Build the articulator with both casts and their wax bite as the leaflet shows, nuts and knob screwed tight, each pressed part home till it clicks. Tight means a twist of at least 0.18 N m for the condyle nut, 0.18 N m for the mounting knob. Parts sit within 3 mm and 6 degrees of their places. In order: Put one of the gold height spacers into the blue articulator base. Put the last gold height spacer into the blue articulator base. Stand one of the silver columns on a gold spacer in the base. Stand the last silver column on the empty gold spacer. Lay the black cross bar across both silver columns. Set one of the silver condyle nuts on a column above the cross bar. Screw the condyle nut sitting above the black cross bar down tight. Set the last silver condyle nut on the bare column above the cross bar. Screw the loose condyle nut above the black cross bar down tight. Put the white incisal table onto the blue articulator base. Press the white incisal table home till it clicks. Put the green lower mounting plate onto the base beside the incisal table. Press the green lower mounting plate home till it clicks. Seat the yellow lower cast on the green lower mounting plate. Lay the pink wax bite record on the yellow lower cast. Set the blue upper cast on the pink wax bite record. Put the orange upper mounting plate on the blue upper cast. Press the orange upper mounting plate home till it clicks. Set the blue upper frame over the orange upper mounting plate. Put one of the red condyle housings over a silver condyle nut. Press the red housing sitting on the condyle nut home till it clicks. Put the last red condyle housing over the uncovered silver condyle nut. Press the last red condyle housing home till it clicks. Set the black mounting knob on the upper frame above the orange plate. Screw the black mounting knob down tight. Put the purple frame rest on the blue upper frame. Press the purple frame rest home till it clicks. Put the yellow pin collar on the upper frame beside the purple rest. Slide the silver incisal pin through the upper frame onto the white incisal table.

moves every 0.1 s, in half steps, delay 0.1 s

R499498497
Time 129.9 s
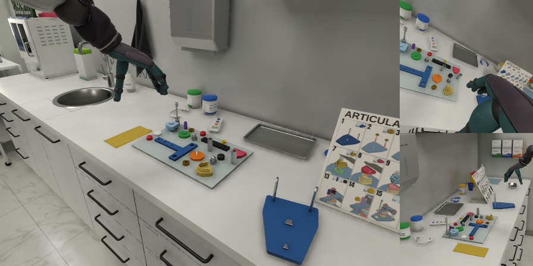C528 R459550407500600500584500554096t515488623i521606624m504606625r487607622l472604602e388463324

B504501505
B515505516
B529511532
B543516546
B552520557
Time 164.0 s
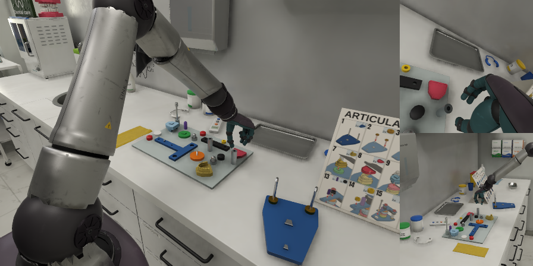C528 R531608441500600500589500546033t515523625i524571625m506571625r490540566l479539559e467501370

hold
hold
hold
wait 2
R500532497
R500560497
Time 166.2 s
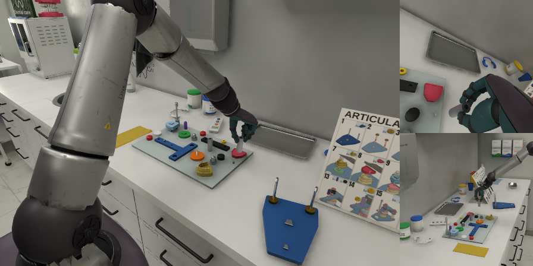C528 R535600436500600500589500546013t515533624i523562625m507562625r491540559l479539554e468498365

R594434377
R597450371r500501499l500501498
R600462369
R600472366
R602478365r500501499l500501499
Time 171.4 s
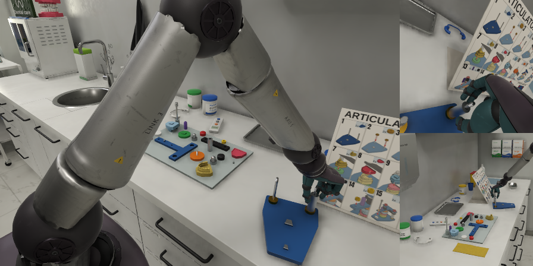C528 R578615381504600500589497546030t514524624i524570625m506569625r490542562l478539557e499500335

R470410535l501500502
R439416570t500499500i500501500m501502500
R410440606500498503500r500499501
R393464629l500500501
R385482639r500499501
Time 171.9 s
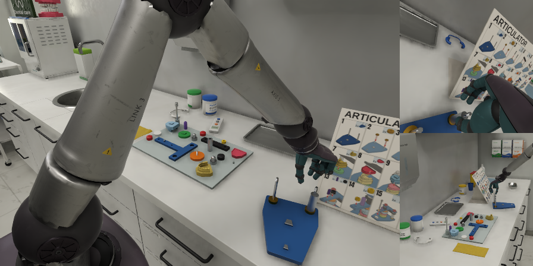C528 R569601392503600501588497547032t515523624i524570625m507571625r490542564l479539559e485494341

R381492643499500501500r500499501
R379498641e412508594
R379502644r500499501
R379506644
R379508644501500501500
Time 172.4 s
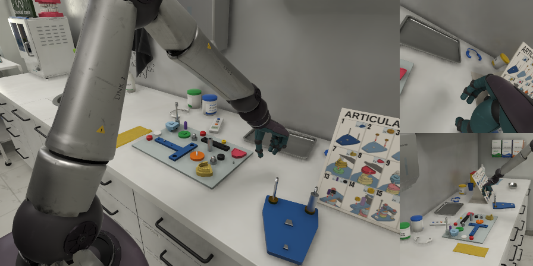C528 R549600416502600500588498547032t515523624i524571625m507571625r490540566l478539559e471494356

R379512644500500503500
R379516641
R379520641
R381524640
R390528629501500501500
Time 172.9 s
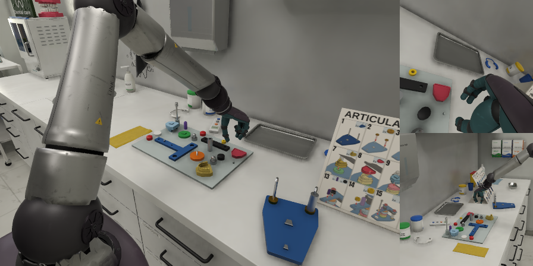C528 R526603444501600499589499546033t515523624i524571625m507571625r490540566l478539559e457501372

R405530613
R434524577
hold
hold
R496500501
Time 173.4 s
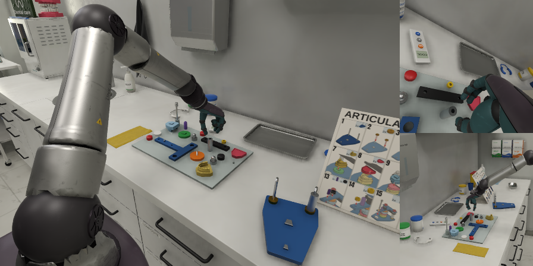C528 R508608465500600500589500546033t515523624i524571625m507571625r490540566l478539559e449510383

hold
hold
R499530499
R499560499
R499570499
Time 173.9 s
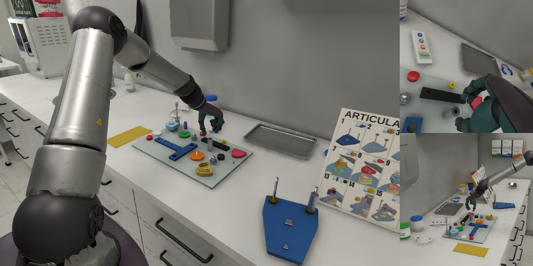C528 R508610465500600500589500546033t515523624i524571625m507571625r490540566l478539559e449512384

R500556500t500506500i500494500m500494500
R500530497t500512500i500488500m500488500
Rm500488500
Rt500504499i499497499m499498499r500500499
Rt501507498i499498499m499498498r500500497l501500497
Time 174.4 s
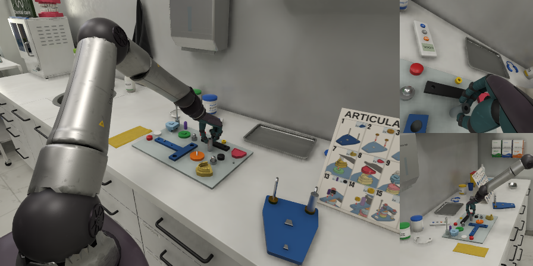C528 R508619465500600500589500546014t515532625i524560626m507562626r490540566l478539559e448516387

hold
R501492499t500504499r500500497
R500464497r500500497l500500498
R505428493l500500498
R516392470r500501497l500500498
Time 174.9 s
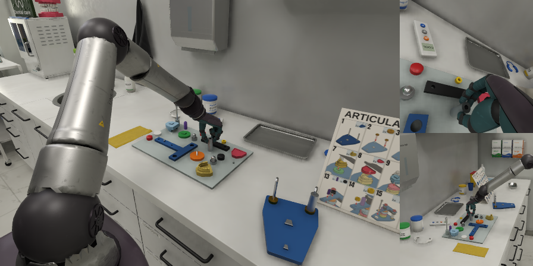C528 R508617466500600500589500547014t515533624i524561625m506562625r490540562l479539556e448514386

R535374440
R557380404l500501498
R573398380
R584422362t499504499r500501499
R590440354
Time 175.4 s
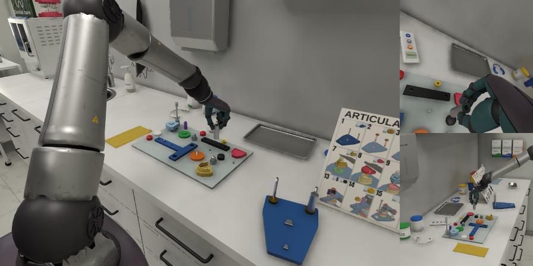C528 R517596452500600500589500546014t515533624i524561625m506562625r490541559l478540553e453498369

R592454347
R592464344
R593474343
R593480343
R595488341
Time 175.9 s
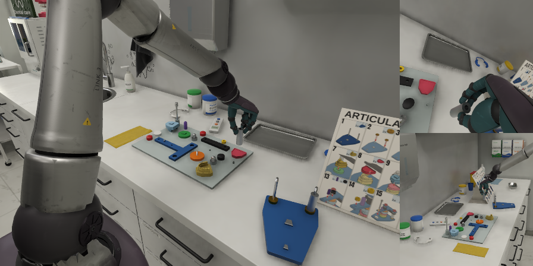C528 R535588423500600500589500546014t514533624i524561625m506562625r490542559l478540553e460489351

R593496343
R587504354
R574510373
R551510412500500500500
hold
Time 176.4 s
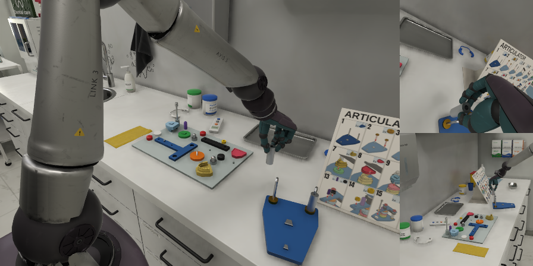C528 R550588397500600500589500546014t514533624i524561625m506562625r490542559l478540553e467487340

R511502479
hold
hold
hold
R499516499501500501500
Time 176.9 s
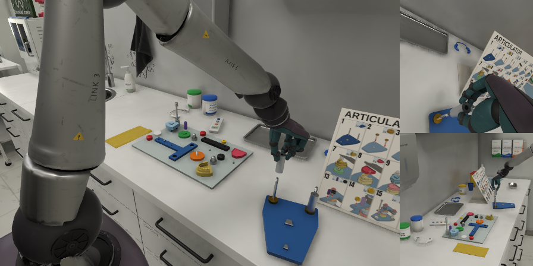C528 R554589391500600500588500547014t514533624i524561625m506562625r490542559l478540553e470487337

R499534499503500503500
R499544499
R499542499504500502500
R497548497
R497558497
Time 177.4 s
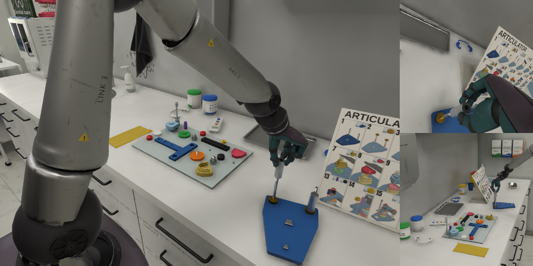C528 R554595392499600501588501547014t514533624i524561625m506562625r490542559l478540553e474488339

R499570499
R499576499
R499578499
R497574497
R499558499
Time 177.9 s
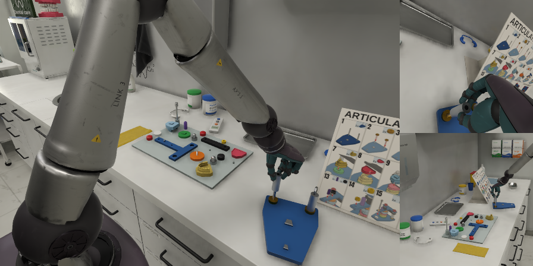C528 R554607391499600502588500547014t514533624i524561625m506562625r490542559l478540553e480492343

R499538499
R500520497
hold
hold
hold
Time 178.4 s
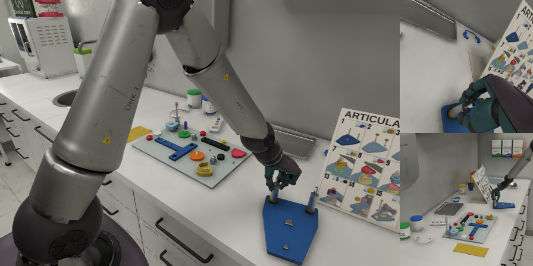C528 R554616391499600502588500547014t514533624i524561625m506562625r490542559l478540553e484495346

hold
Rt500502500m500499500
Rt501500500i500500501m500499500
Rt500498500i500502500m500502500
Rt500496500i500505500m500505500
Rt500493500i500508499m500508500r500500502l500500502
Ri500507500m500505500r500500503
Rr500500504
